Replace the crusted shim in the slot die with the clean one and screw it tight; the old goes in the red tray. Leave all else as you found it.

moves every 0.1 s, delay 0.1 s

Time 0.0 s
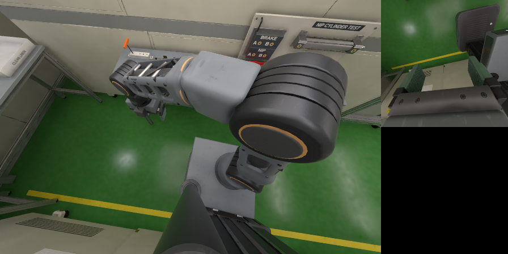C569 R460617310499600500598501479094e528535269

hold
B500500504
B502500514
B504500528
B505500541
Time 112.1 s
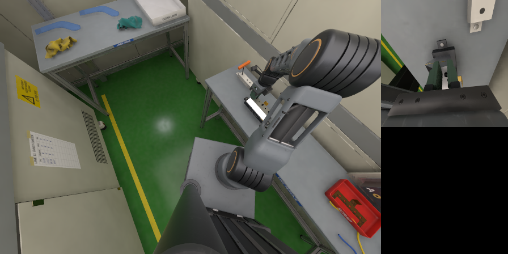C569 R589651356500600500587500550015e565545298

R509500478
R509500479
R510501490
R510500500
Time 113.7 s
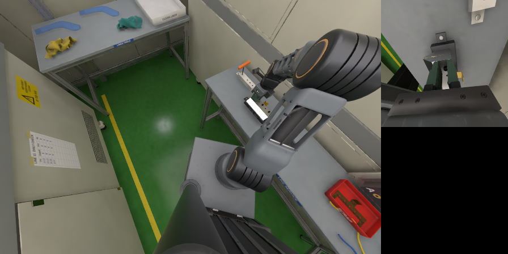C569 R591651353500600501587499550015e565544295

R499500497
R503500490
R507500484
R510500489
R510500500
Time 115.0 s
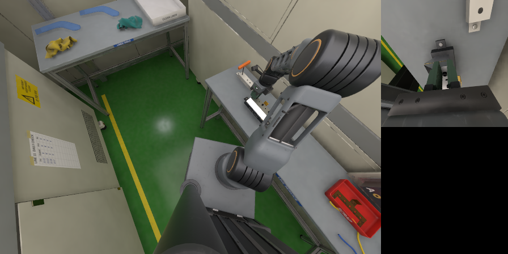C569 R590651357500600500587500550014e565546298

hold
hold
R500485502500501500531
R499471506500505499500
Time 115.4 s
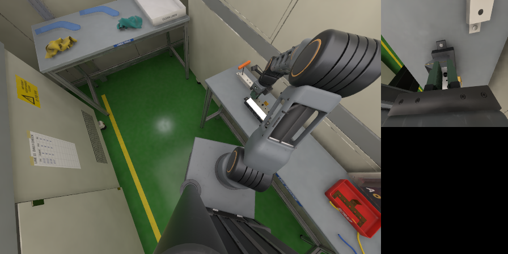C569 R589651357500600500587500550014e565545298

R495466520500518498500
R492468534499532497500
R491472543499539495500
R491476546501542495500
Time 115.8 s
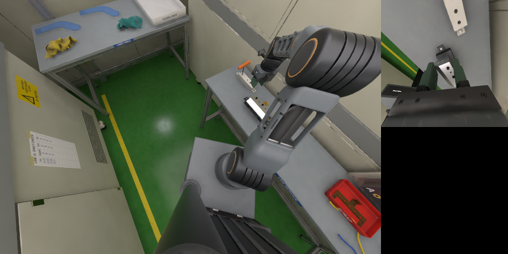C569 R587636368503600499598497517040e562544297

R490479548502544494500
R490483549502546494500
R489489550504546494500
R490496549505545493500
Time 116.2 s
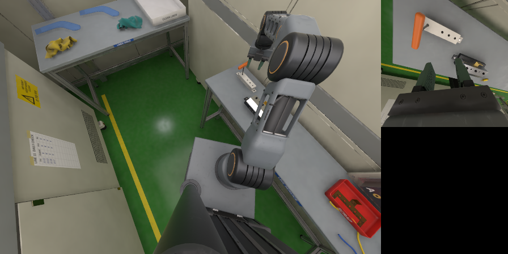C569 R582627389510599496587489452045e560553309

R491504542504539494500
R493512532504529496500
R498517517503516498500
R501518505
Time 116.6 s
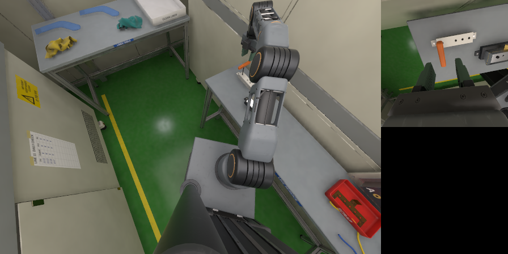C569 R578630405515599495551488415045e558570324

R502511500
R501504499
hold
hold
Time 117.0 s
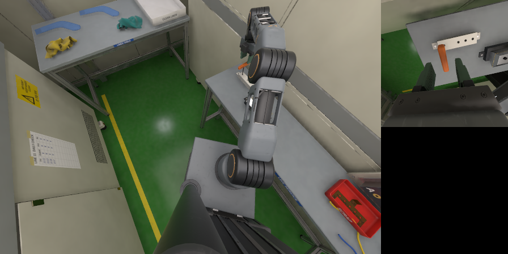C569 R579634406516599495549488414045e558573325

hold
R500511499501500498500
R501522498503500496500
R501524499502500496500
R502521499501500497500
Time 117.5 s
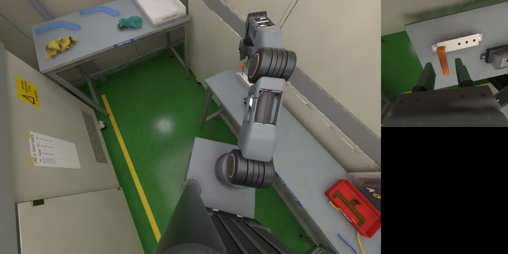C569 R579639405518598497549488413045e558572325

R503519500501500499500
R504516499
R503509499
hold
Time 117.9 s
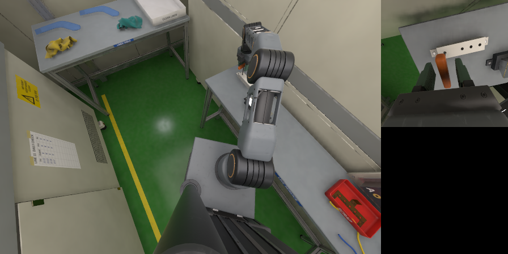C569 R580647405521598498548488413045e558574326

hold
R500500500500500500460
R500500500500500500460
R500500500500500500460
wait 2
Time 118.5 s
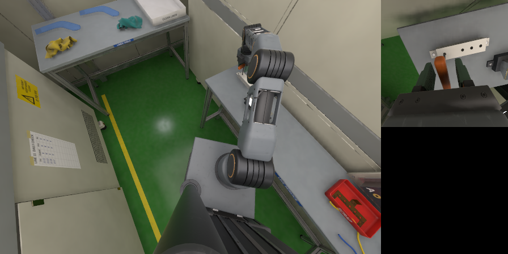C569 R581648405521598499548488413042e558574326

R500500500500500500463
hold
hold
hold
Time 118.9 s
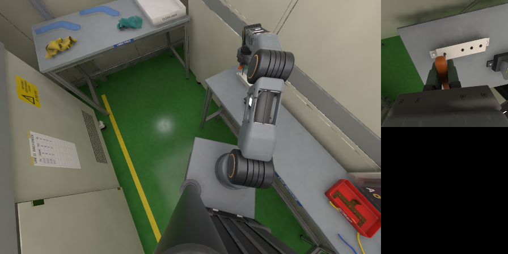C569 R581648405521598499548488413016e558574326

hold
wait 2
R499494500
R497487500
R497483500
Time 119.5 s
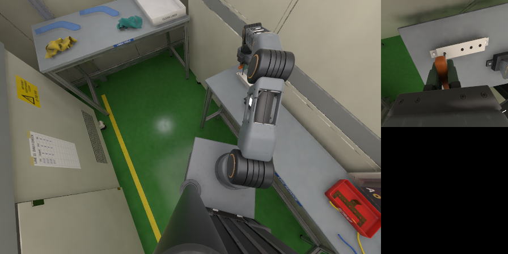C569 R580646405521598498548488413015e558573325

R499482499
R503479488500499501500
R507475476499497502500
R510473466499496504500
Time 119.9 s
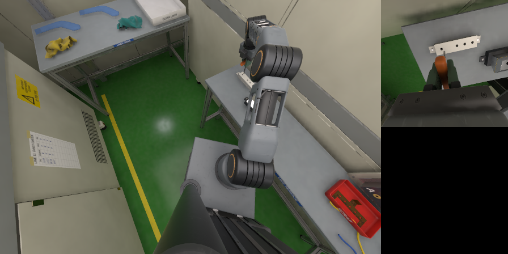C569 R581638401520598499550489414015e558568322

R512476461499495504500
R514479457499495504500
R514482455499495505500
R514485454499494505500
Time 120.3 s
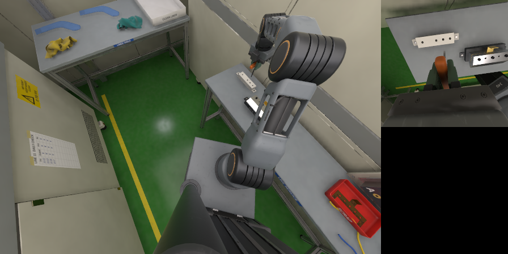C569 R586627384514599499557491418015e560552309

R514487454499494505500
R514488454499495505500
R514490454499495505500
R514495453500494505500
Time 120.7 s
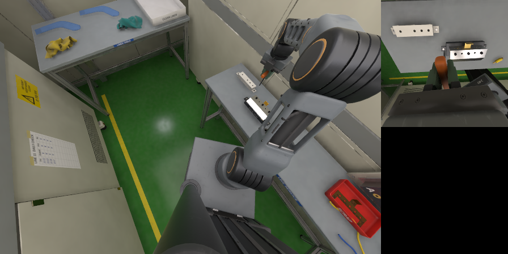C569 R592622364507600500564496423015e561541292

R513500454500494504500
R511506463499495503500
R509511473499497503500
R505514485
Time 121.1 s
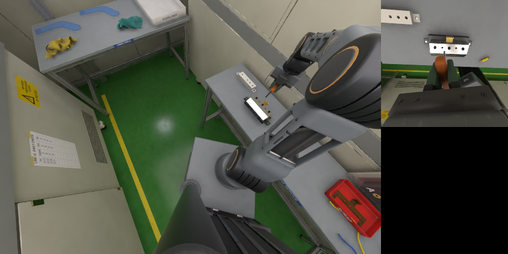C569 R598623346501600500570499429015e560536280

R502515494500499500500
R500510499
R500503500500500500500
hold
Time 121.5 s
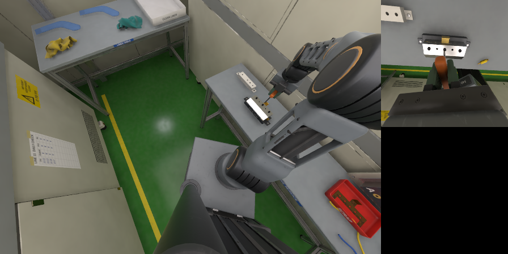C569 R599628343500600500571500430015e561536280

hold
hold
R499505499
R498510497
R498510498
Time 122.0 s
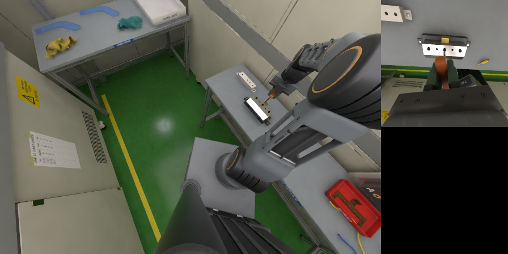C569 R598629343500600500571500429015e561536280

R499507499
R500505500
R500504500
R500503500
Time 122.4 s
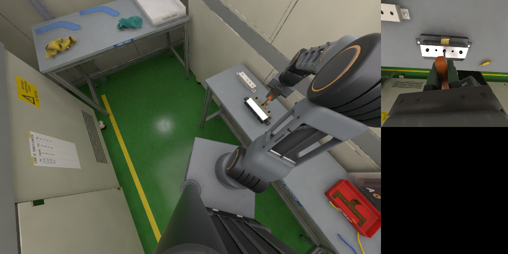C569 R598632342500600500571500429015e562536281

hold
hold
R500503500500509500500
R500503500500518500500
R500503500500521500500
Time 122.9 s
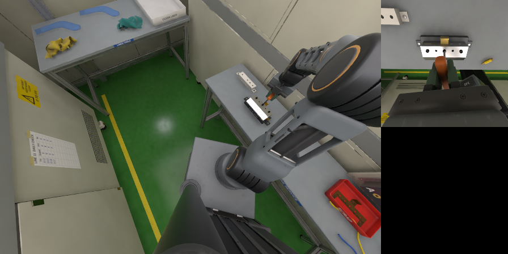C569 R598632342500600500564500423015e562536281

R500501500500522500500
R500501500500522500500
R500501500500522500500
R500501500500523500500
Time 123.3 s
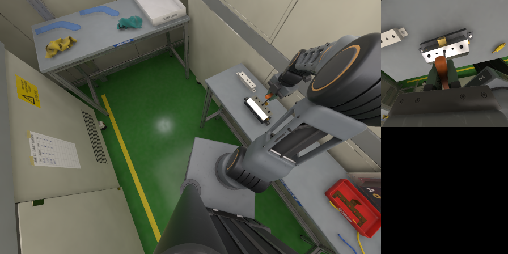C569 R598633342500600500536500407015e562537281

R500501500500523500500
R500501500500522500500
R500501500500522500500
R500501500500517500500
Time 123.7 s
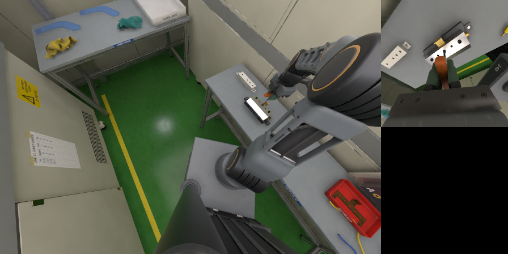C569 R598633342500600500504500400015e562537281

R500501500500512500500
R500501500500510500500
R500501500500509500500
R500500500500499500500
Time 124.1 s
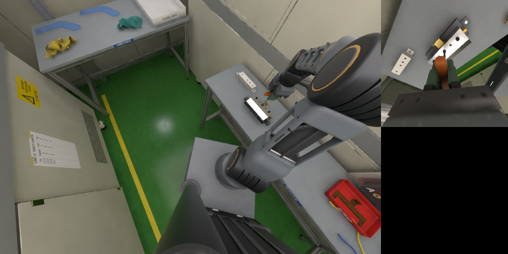C569 R598633342500600500488500401015e562537281

hold
hold
hold
hold
R500497500500497500500
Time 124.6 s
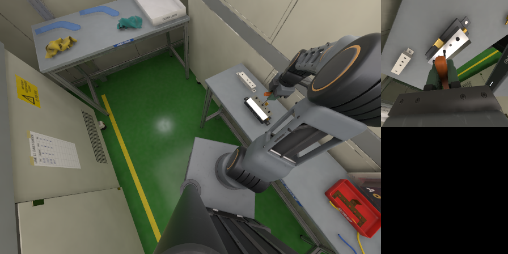C569 R598633342500600500490500400015e562537281

R500494500500493500500
R500495500500488500500
R501497498500483500500
R506499490500480501500
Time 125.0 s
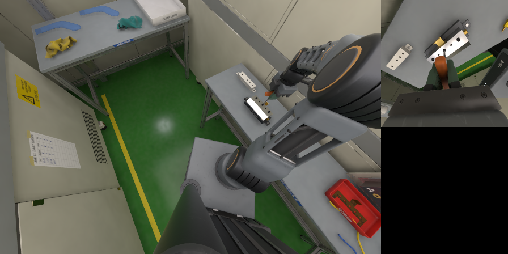C569 R598631342500600500504500400015e561536280

R511499480500480501500
R514500475500480500500
R513500477500480500500
R508501487499480500500
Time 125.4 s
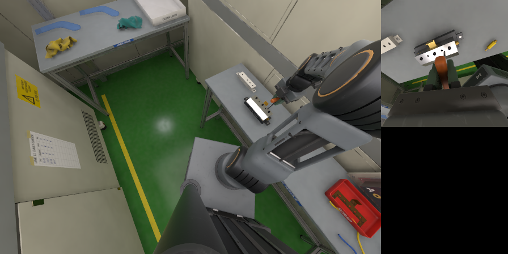C569 R603631333500600500535500406015e561535276

R503501496499479500500
R500503500500477500500
R500503500500476500500
R500504500500485500500
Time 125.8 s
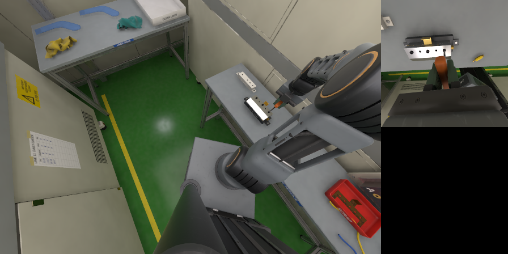C569 R605632331500600500564500423015e562535275

R499504501500495500500
hold
hold
R500504500
hold
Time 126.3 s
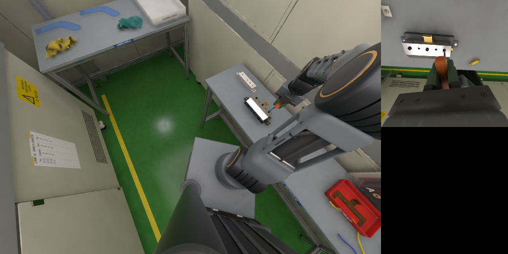C569 R605632331500600499571500430015e562535276

hold
R500501501
R500498501
R500499501
R500501501
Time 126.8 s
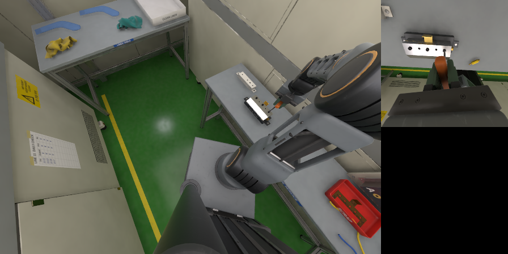C569 R604632331500600499571500430015e562535275

R500504501
R500504500
hold
hold
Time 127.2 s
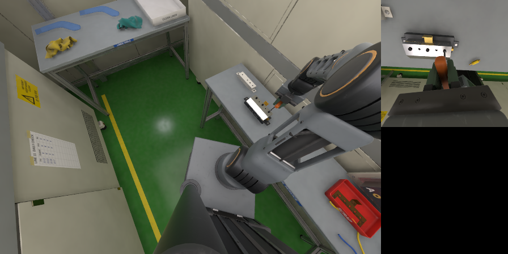C569 R605632332500600500571500430015e562535276

R500503500500510500500
R500503500500520500500
R500503500500523500500
R500503500500523500500
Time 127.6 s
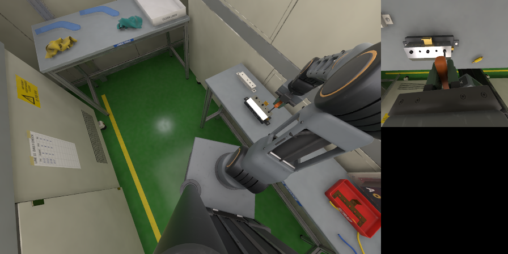C569 R605632332500600500560500420015e562535276

R500503500500523500500
R500503500500523500500
R500503500500523500500
R499504500500523500500
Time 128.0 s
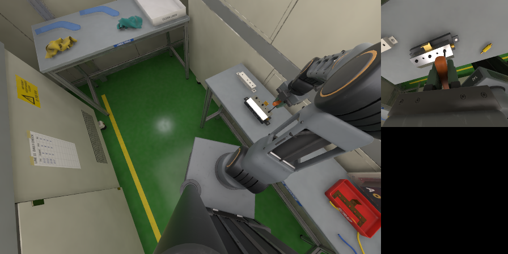C569 R605632332500600500530500404015e562535276

R499504500500523500500
R499503500500523500500
R499503500500524500500
R499503500501523500500
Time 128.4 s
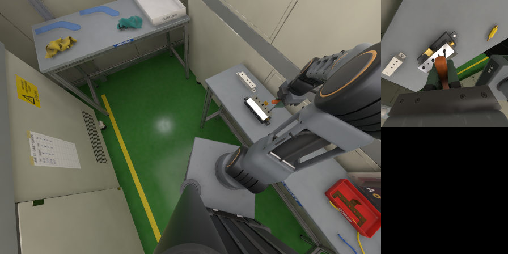C569 R605632332500600499495499400015e562535276

R500503500501523500500
R500501500500523501500
R499501500500523501500
R499501500500524500500
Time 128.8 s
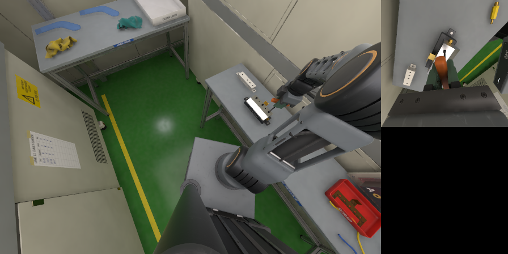C569 R605633332500600500462500408015e562535276

R499501500500524500500
R499501500500523501500
R499501500500518501500
R499501501500512500500
